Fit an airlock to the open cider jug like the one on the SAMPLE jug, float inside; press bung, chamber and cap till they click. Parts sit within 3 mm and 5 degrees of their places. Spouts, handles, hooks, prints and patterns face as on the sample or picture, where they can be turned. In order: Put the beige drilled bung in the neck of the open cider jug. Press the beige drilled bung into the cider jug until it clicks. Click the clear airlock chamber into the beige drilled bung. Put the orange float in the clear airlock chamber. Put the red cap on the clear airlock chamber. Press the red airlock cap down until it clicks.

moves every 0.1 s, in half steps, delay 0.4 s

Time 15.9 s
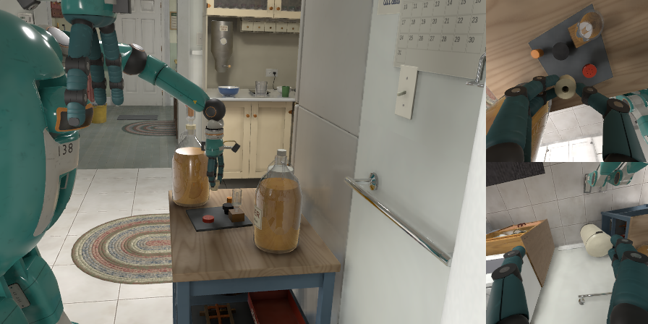C516 R452522382500600499493501600126t500425646i512574647m488574647e397484337 L476613592501600500479501402022t500519644i512480646m488479646e410521603

L534408464499512502500
L543416458499512502500
L550426450500510500500
L556436443500512500500e558486467
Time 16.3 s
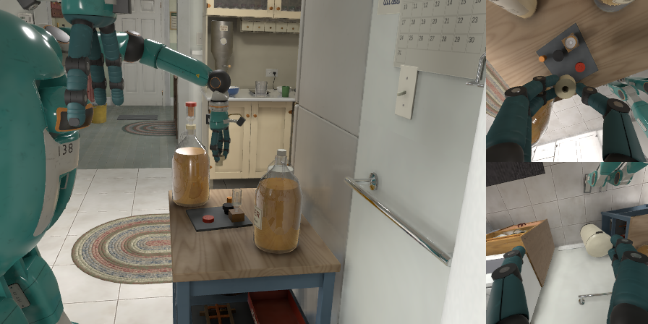C516 R452522382500600499493501600126t500425646i512574647m488574647e397484337 L481591587501600500470500405022t500519644i512480646m488479646e410513603

L565450436500512500500
L570464432500512500500
L572480428502512501500
L574490427500512500500
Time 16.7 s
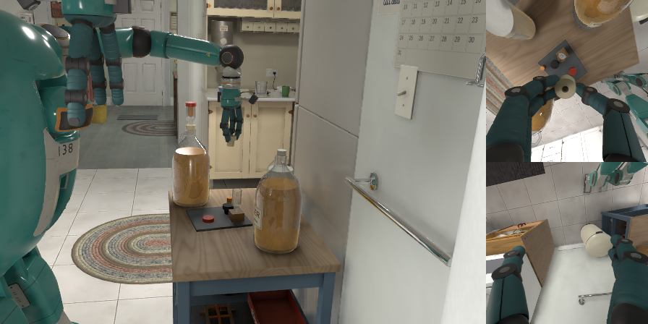C516 R452522382500600499493501600126t500425646i512574647m488574647e397484337 L492575577500600500462500408022t500519644i512480646m488479646e420509598

L572502428500510500500
L566508434500506500500
L552508447501504498500
L538506462501502498500
